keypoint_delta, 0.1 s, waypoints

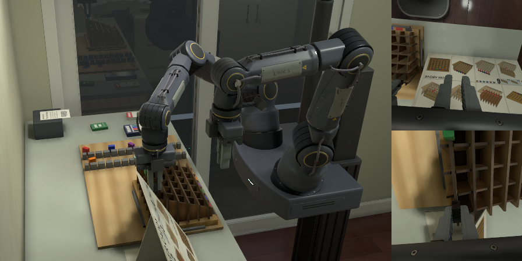R -88 827 1206, 0 100 -1, 96 0 29, 12. L 90 642 1051, 0 100 0, 28 0 -96, 14. Base. Camera 987, 2 47 88, 100 -4 0

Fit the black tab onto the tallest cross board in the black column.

R500503500511499503488499496 L500500500500500500500500500 B500501500
